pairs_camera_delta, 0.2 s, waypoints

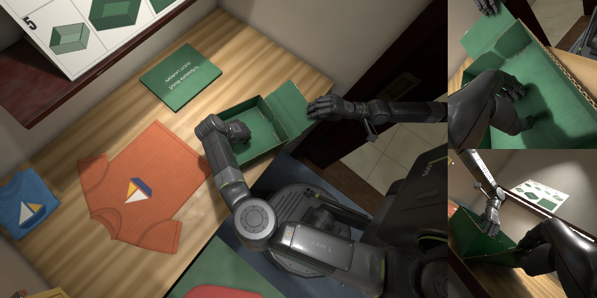R 314 -118 879, -83 16 54, -56 -32 -77, 1, tips 16 40 123, 21 53 125, 5 58 125, -12 64 122, -28 55 109. L 49 -21 911, -5 35 94, -88 43 -21, 39, tips 15 -19 124, 21 -73 126, 4 -72 125, -13 -73 122, -27 -75 109. Base. Camera 857, 6 -35 -93

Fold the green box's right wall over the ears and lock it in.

R: position x=+1 y=-2 z=-1 rotation rx=-0.2 ry=+0.0 rz=+0.3 grip=-1 thumb thumb_x=+5 thumb_y=+16 thumb_z=-7 index index_x=+0 index_y=-1 index_z=+0 middle middle_x=+0 middle_y=-4 middle_z=-2 ring ring_x=+0 ring_y=-5 ring_z=-1 little little_x=+0 little_y=+0 little_z=+0 | L: position x=-7 y=+8 z=+6 rotation rx=-0.4 ry=-0.5 rz=+0.2 grip=+1 thumb thumb_x=-1 thumb_y=+3 thumb_z=+0 index index_x=-1 index_y=+7 index_z=-1 middle middle_x=+0 middle_y=+0 middle_z=+0 ring ring_x=+0 ring_y=+1 ring_z=+0 little little_x=+0 little_y=+0 little_z=+0
